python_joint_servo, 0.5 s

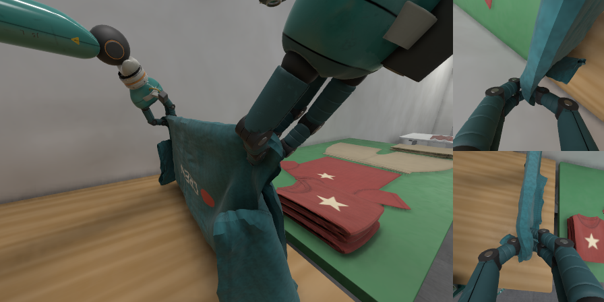R joints 82 42 -56 133 63 -85 137, 368 28 250, 42 42 -81, 81 -57 13, 0, tips 0 -9 146, 12 5 147, -12 4 148. L joints 83 73 -73 84 -108 48 -164, 671 353 252, 70 -4 -71, -65 38 -66, 0, tips 0 8 145, 12 -5 148, -12 -5 147. Torso joints 487. Base. Head 15 15. Camera 199 24 293, 93 25 -26, 26 -97 0
right.servo_j([1.432, 0.738, -0.970, 2.325, 1.093, -1.481, 2.386])
right.gripper.move(0.000)
right.move_thumb(0.000, -0.009, 0.146)
right.move_index(0.012, 0.005, 0.147)
right.move_middle(-0.012, 0.004, 0.148)
left.servo_j([1.452, 1.271, -1.267, 1.467, -1.877, 0.846, -2.864])
left.gripper.move(0.000)
left.move_thumb(0.000, 0.008, 0.145)
left.move_index(0.012, -0.005, 0.148)
left.move_middle(-0.012, -0.005, 0.147)
torso.move(0.487)
base.move(0.000, 0.000, 0.000)
head.move(0.262, 0.262)

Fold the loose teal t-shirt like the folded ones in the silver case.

right.servo_j([1.450, 0.634, -1.047, 2.341, 1.028, -1.523, 2.491])
right.move_thumb(0.000, 0.023, 0.125)
right.move_index(0.012, -0.019, 0.132)
right.move_middle(-0.012, -0.022, 0.132)
left.servo_j([1.397, 1.352, -1.283, 1.558, -1.905, 0.813, -2.871])
left.move_thumb(0.000, -0.021, 0.126)
left.move_index(0.012, 0.023, 0.132)
left.move_middle(-0.012, 0.020, 0.133)
